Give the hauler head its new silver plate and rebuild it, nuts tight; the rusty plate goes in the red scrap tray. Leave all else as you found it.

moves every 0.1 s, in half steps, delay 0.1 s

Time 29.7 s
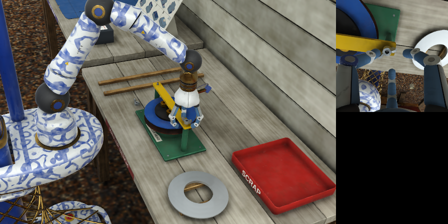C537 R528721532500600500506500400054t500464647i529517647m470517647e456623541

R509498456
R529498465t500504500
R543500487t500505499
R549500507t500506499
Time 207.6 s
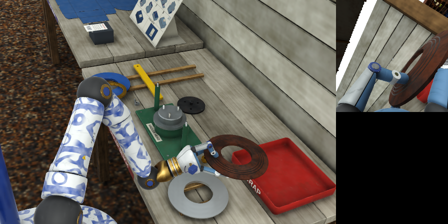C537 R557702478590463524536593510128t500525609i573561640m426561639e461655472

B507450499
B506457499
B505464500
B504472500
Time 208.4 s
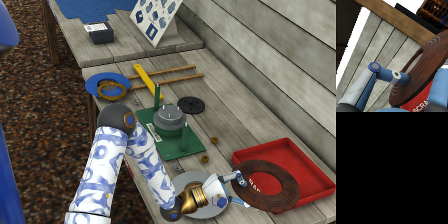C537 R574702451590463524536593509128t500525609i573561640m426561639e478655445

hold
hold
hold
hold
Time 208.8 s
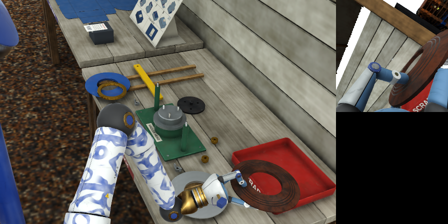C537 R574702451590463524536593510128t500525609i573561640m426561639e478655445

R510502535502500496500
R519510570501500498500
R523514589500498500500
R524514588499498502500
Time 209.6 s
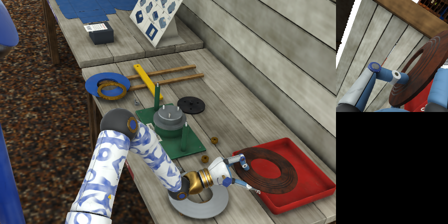C537 R581709476591468525531595508128t500525609i574560640m426561639e479662448

R522512582499498502500
R519510579499496502500
R518506563
R510502546
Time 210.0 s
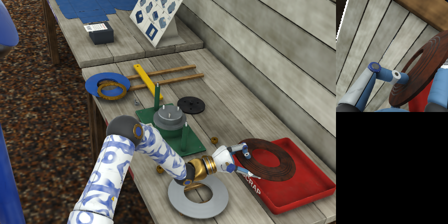C537 R586714494593472526527596507128t500525609i574560640m426561639e483669450

R505496524
R501490507502498496500
hold
hold
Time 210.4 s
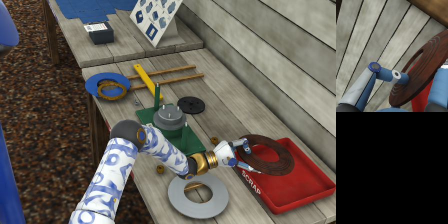C537 R588715500593474527525597508128t500525609i574560640m426561639e484672451

hold
hold
R498490499
R498488499
hold
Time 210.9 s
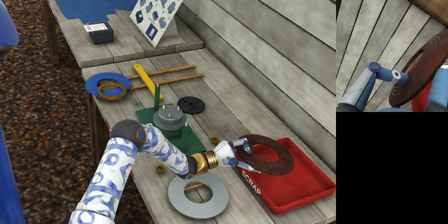C537 R588715500593474527525597507128t500525609i574560640m426561639e484672451

R499490497
hold
hold
R529500504500500500500
R557508510498500505500
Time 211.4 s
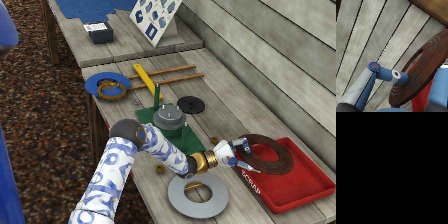C537 R588715500593474527525597507128t500525609i574560640m426561639e484671451

R572514511497500507500
R569514512499500508500
R562520513499500508500
R552532510498500510500
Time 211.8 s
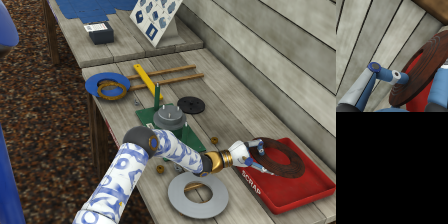C537 R603720503595483527516599505128t500525609i574560640m426561639e493676449

R534542507497498512500
R518546504496498514500
R505538502497498512500
R502528501497500507500
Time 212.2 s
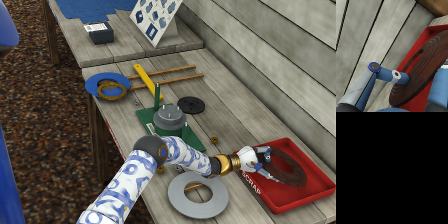C537 R610731505596495527505600502128t500525609i574560640m426561639e500682448

R497520501497500507500
R496520500498500510500
R496520498497500512500
R499524497496498514500
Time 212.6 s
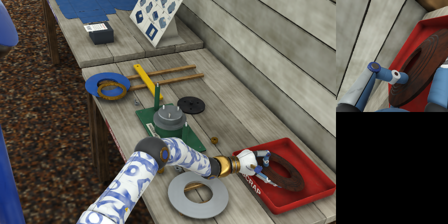C537 R609737505596503527497600499122t500523610i573556642m427557641e501683447

R501528498496498518500
R503528499495500520500
R502520501495500515500
hold
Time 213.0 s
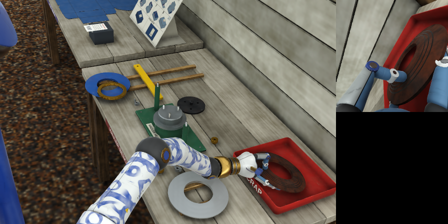C537 R609742505595511527489599497116t500521612i572551644m428552643e502683447

hold
R501504498
R503510499495500515500t500510480i495492504m505492504
R507516499494500524500t500504494i499496502m501496502
R509520500492500527500t500499500i500499500m499500500
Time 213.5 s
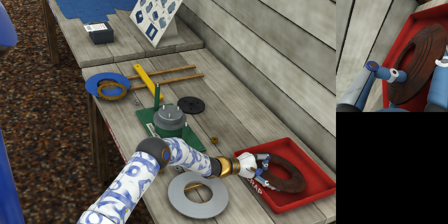C537 R609743505595515527485599496116t500521612i571553643m428553642e503682446

R510520502491500529500t500499500i500498501
R508514501492500527500t500499499
R504506500496500518500t500499499
Rt500484515i497495503m502495503
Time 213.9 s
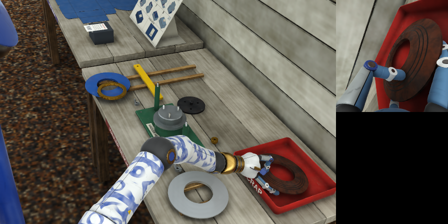C537 R611747506592530526471595491118t500519614i573554642m426554641e506680444

Rt500465526i497490504m504490505
Rt500454526i497489504m504489505
Rt500446518i499493502
Rt500444509i500497501m501496501
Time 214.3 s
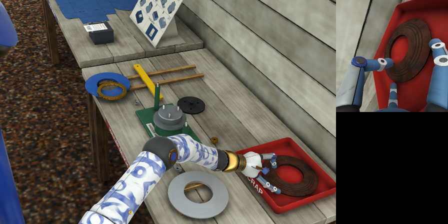C537 R612748506591534526468594491106t500486638i571545646m428545645e507679444

R500502500t500454504
R499506502t500470500i500499500
Rt500485498
hold
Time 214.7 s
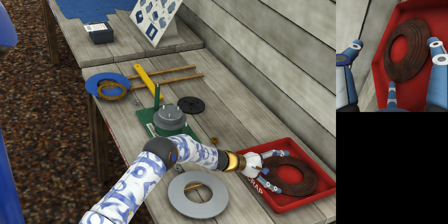C537 R611748506590534526467594491142t500425648i571542647m429541646e507680444

Rt500497499
hold
Ri506503497m495503497
Ri517509489m483509489
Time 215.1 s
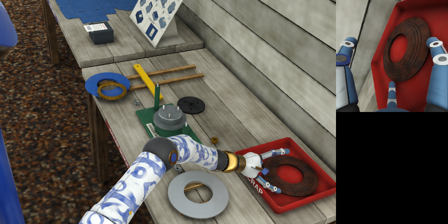C537 R611749506590534526467594491142t500418646i571541647m429541646e507680444

Ri519510488m481510488
hold
Ri507505494
Ri506504494
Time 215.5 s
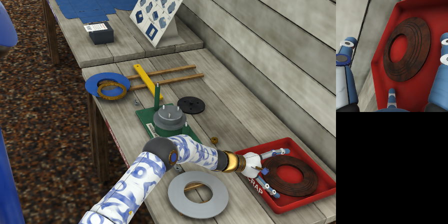C537 R611749506590534526467594491142t500418646i589551636m411551635e507680444

Ri505504494
Ri503503495
Ri501503497
R497502497
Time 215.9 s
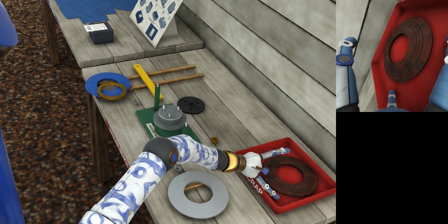C537 R612749506590534526467594490142t500418646i592553632m410552634e507680444

Ri502503498
Ri502503499
Ri499501502
R496500498i480488514m517491511
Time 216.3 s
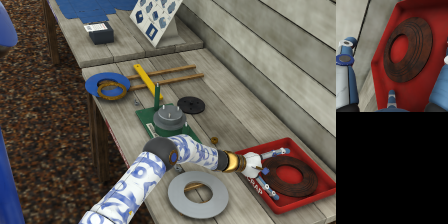C537 R611749506590534526467594490142t500418646i593554631m410552634e507680444

R488490497501500498500i472483517m519489512
R476476494502500495500m516491510
R463464490503500493500i493495503
R454458486502500490500i502501499
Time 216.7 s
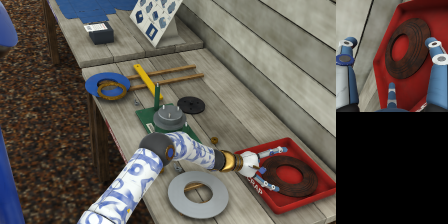C537 R608746505591532526469595491142t500418646i567539648m427542646e504677444

R437452478503502488500
R419450470504504486500
R408458461504508486500
R402468454503510488500
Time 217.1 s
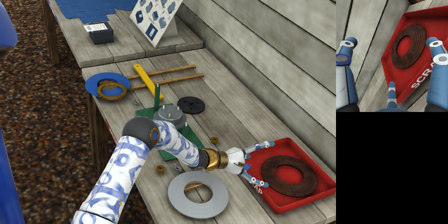C537 R593736500594523526478597494142t500418646i571540647m429541647e493665445

R400478450501512487500
R398482450501512487500
R397488451500510489500
R395492455502508490500
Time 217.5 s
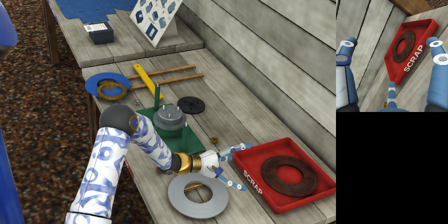C537 R572731489597515521485599497142t500418646i571541646m429541647e479655445

R393502460501502492500
R390512466501496494500
R391520469500490496500
R390524470499488497500
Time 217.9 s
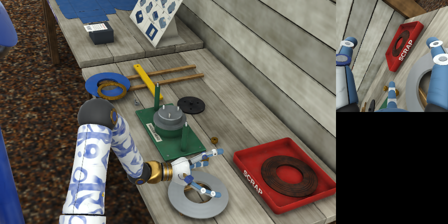C537 R549731481597510523490600498142t500418646i571541646m429541647e467651444

R391526469501486498500
R393528465501486498500
R398528458499486497500
R404524455499488497500
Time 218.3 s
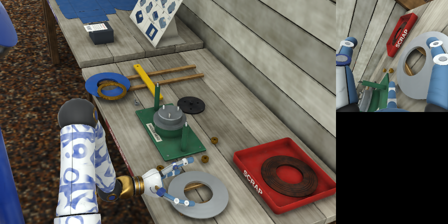C537 R524737474593508535492600497142t500418646i571541646m429541647e452652443

R419520457501490498500
R435518464501492498500
R462512478
hold
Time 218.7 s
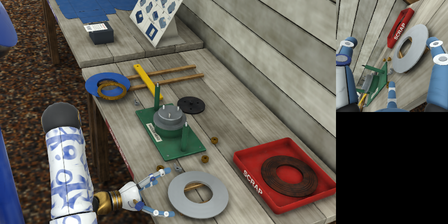C537 R510741467591507541493600497142t500418646i571541646m429541647e443655443

R500500500500500500500
hold
R500500500
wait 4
R503498499
hold
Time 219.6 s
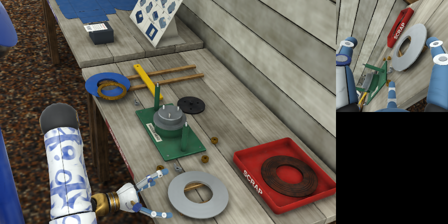C537 R510741467591507541494600497142t500418646i571541646m429541647e443655443

hold
hold
R527534514501500498500
R558562528502500496500
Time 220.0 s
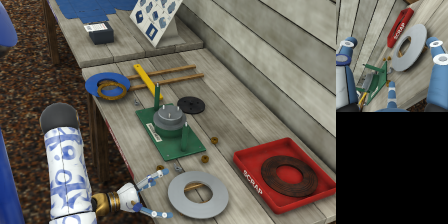C537 R512743467591507541494600497142t500418646i571541646m429541647e444658445

R581554539
R588526538
R579508534
R566500528
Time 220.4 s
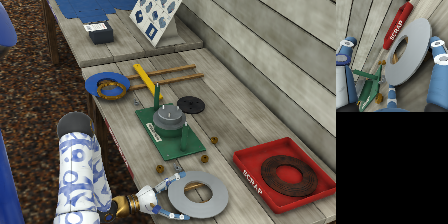C537 R527751474591505540495600498142t500418646i573543645m427543646e451668450

R552498521i497498502
R542498519i495498503m504498502
R543498522i492497505m506497503
R544500520i489496506m508495504
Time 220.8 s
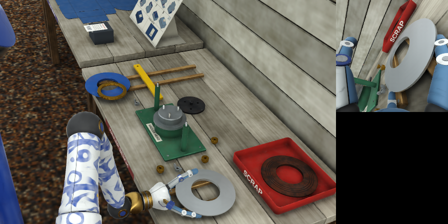C537 R536751478591507541494600497142t500418646i578544643m424544644e457668451

R540500518i488495506
R536500516i487495505m509495504
R538500517i487495505m509495504
R535500516i489497504m507497503
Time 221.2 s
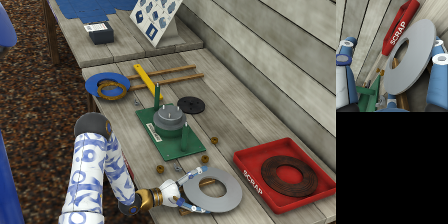C537 R543750482591507540494600497142t500418646i571540647m429540647e462668452

R524500511
Ri495501501m503500501
Ri497502500m501501500
Ri499503500
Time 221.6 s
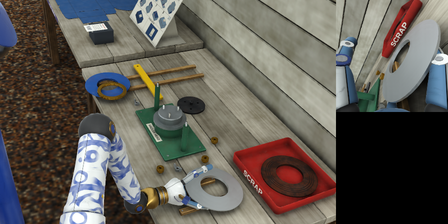C537 R547750483591506540494600497140t500418646i566537649m433538648e464669452

Rt500506500m500502500
Rt500517503m500501500
Rt500541506i497501501
Rt500547503i496501501m502500501
Rt500550494
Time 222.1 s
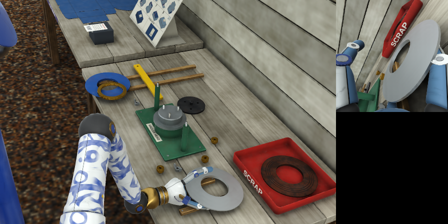C537 R547750483591506541495600497123t500448652i567538648m432539648e464669452

Rt500549481i496501501
Rt500544472i496501501m503499501
Rt500537464
Rt500524468
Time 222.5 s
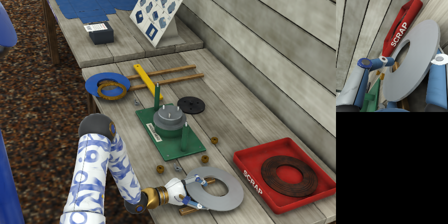C537 R547750483591506541495600497090t500504634i567538649m432539648e464669452

Rt500520461m501500501
Rt500519460i497497501
Rt500518464i497495502m502495502
hold
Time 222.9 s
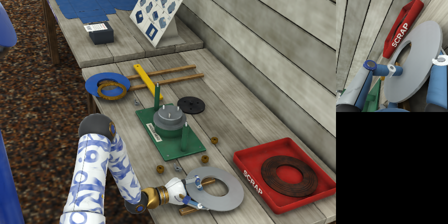C537 R547749483591505541496600498103t500516622i566543647m430546646e464670452

hold
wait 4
R496498500502500496500
R494486499504500491500
R492478499506500487500
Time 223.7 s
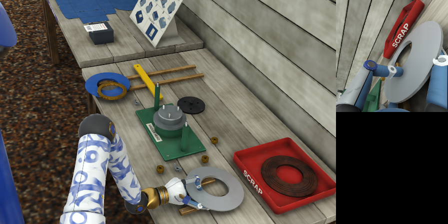C537 R547749483591503541498600498104t500517620i567545647m431546646e464670452

R491470496509500484500
R487454494513500475500
R484432493516500465500
R485412493516500464500
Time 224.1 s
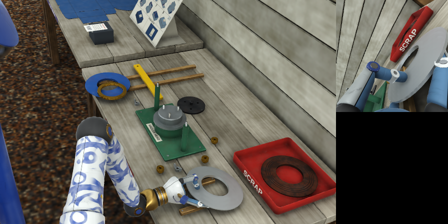C537 R545742483590485540513599506120t500524609i567558643m431558642e460674453

R492402494516500465500
R501390494512500473500
R508398486509502480500
R522416466508504486500
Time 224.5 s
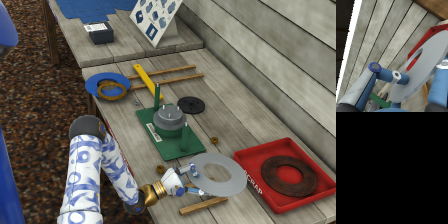C537 R544724482586468539530595512123t500525608i567561642m431561641e457670452

R537438447505508489500
R549450434504510491500
R554460428503510493500
R554464428503510493500
